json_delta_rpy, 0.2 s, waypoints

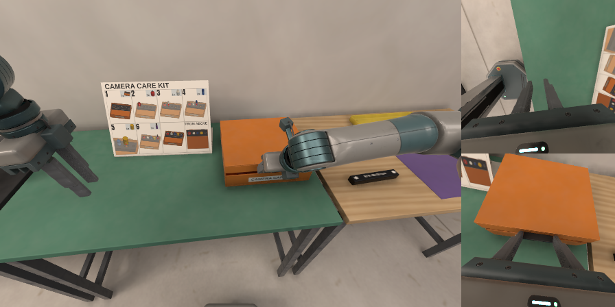R 544 -141 102, 56 5 -83, 10 -100 0, 80. L 399 340 208, 1 -8 -100, 99 11 0, 30. Base. Head 0 44. Camera 135 0 562, 72 0 -69, 0 -100 0

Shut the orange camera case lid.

{"right": {"position": {"x": -0.3, "y": -0.5, "z": -23.0}, "rotation": {"roll": 0.0, "pitch": 0.0, "yaw": 0.6}, "grip": 0.60}, "left": {"position": {"x": 0.4, "y": 0.1, "z": -0.1}, "rotation": {"roll": 0.0, "pitch": -0.1, "yaw": 0.0}}, "base": {"forward": 0.1, "left": 0.0, "turn_left": 0.0}, "head": {"pan": -0.1, "tilt": -0.2}}
